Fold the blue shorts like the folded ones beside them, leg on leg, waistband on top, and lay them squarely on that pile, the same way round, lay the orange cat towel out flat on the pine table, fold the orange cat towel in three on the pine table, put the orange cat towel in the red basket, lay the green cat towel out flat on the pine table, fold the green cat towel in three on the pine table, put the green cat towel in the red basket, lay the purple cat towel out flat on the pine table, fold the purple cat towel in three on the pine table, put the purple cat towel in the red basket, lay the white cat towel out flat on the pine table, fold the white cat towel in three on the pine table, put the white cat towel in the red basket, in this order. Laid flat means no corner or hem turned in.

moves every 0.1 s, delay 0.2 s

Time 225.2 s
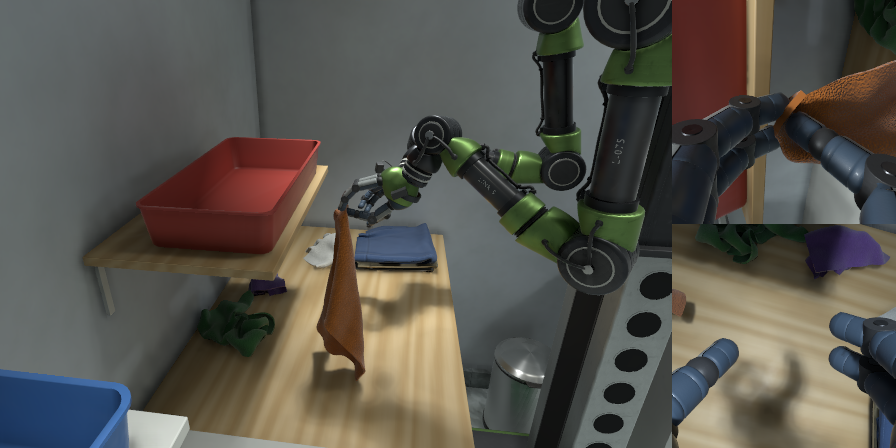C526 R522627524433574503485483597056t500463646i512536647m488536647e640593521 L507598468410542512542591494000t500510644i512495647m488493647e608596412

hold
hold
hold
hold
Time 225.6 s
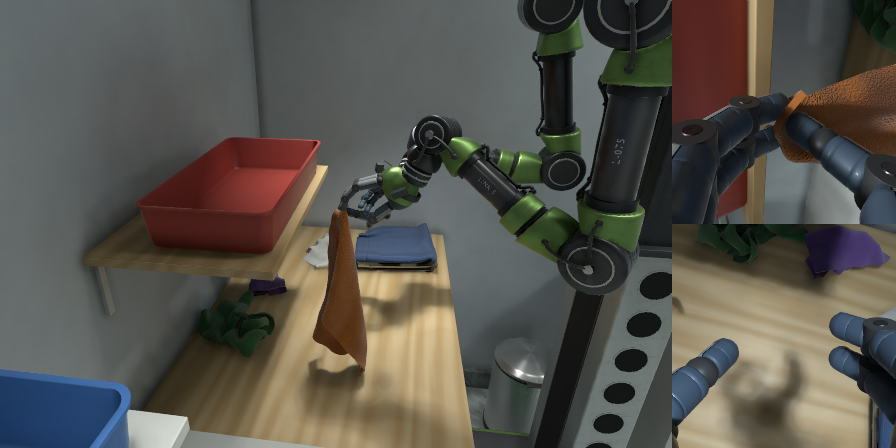C526 R522627524433574503485483597056t500463646i512536647m488536647e640593521 L507598468410542512542591494000t500510644i512495647m488493647e608596412

hold
hold
hold
hold
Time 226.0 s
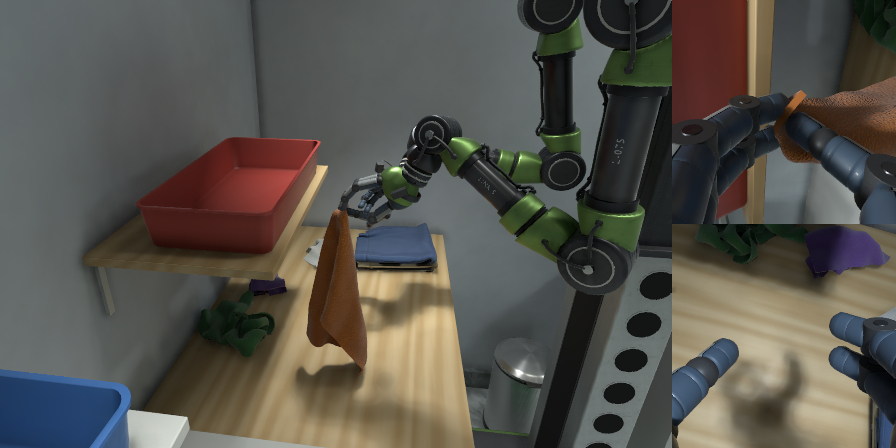C526 R522627524433574503485483597056t500463646i512536647m488536647e640593521 L507598468410542512542591494000t500510644i512495647m488493647e608596412

hold
hold
hold
hold
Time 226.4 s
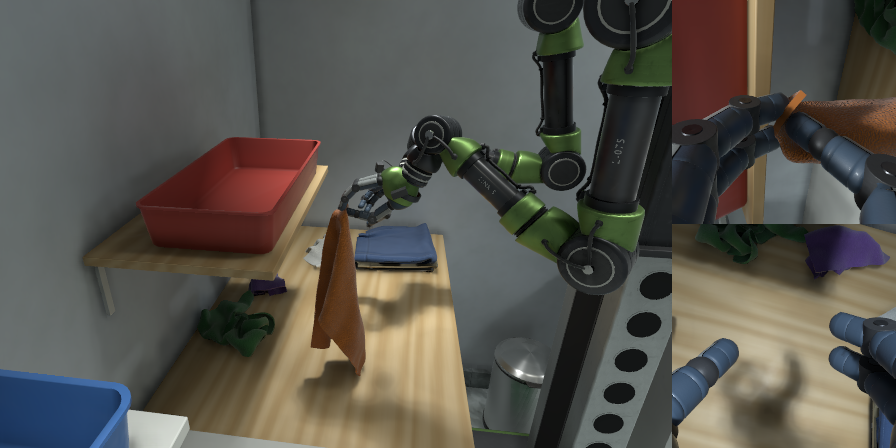C526 R522627524433574503485483597056t500463646i512536647m488536647e640593521 L507598468410542512542591494000t500510644i512495647m488493647e608596412

hold
hold
hold
hold
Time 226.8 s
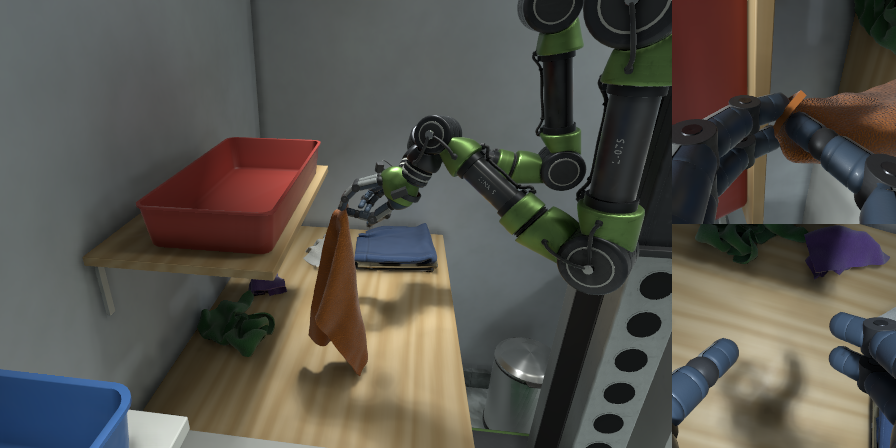C526 R522627524433574503485483597056t500463646i512536647m488536647e640593521 L507598468410542512542591494000t500510644i512495647m488493647e608596412

hold
hold
hold
hold
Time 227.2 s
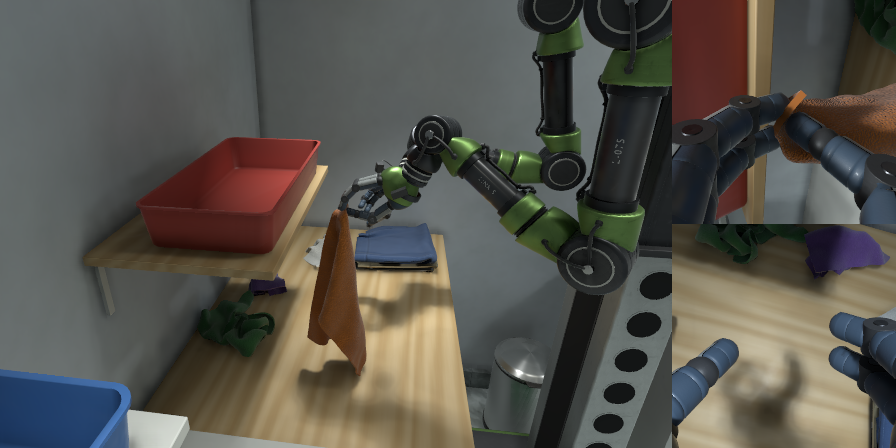C526 R522627524433574503485483597056t500463646i512536647m488536647e640593521 L507598468410542512542591494000t500510644i512495647m488493647e608596412

hold
hold
hold
hold
